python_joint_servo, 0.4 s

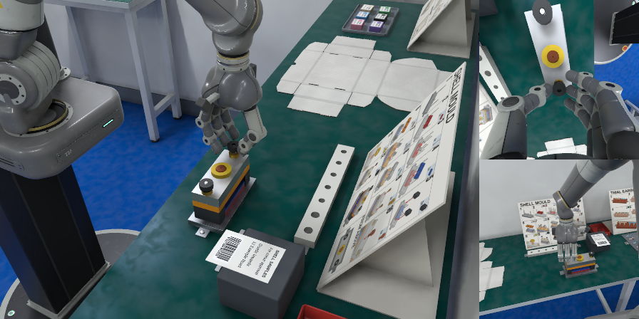R joints -24 13 -8 117 -13 62 -172, 475 134 121, -5 0 -100, -98 18 5, 25, tips 0 -25 176, 30 20 178, 0 23 178, -30 22 177. Torso joints 667. Camera 870 -525 670, -40 68 -61, 88 47 -5
arm.servo_j([-0.422, 0.225, -0.137, 2.049, -0.227, 1.077, -3.007])
arm.gripper.move(0.025)
arm.move_thumb(0.000, -0.025, 0.176)
arm.move_index(0.030, 0.020, 0.178)
arm.move_middle(0.000, 0.023, 0.178)
arm.move_ring(-0.030, 0.022, 0.177)
torso.move(0.667)

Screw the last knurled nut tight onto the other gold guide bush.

arm.servo_j([-0.423, 0.228, -0.138, 2.056, -0.220, 1.063, -2.988])
arm.gripper.move(0.022)
arm.move_thumb(0.000, -0.023, 0.176)
arm.move_index(0.030, 0.019, 0.178)
arm.move_middle(0.000, 0.022, 0.178)
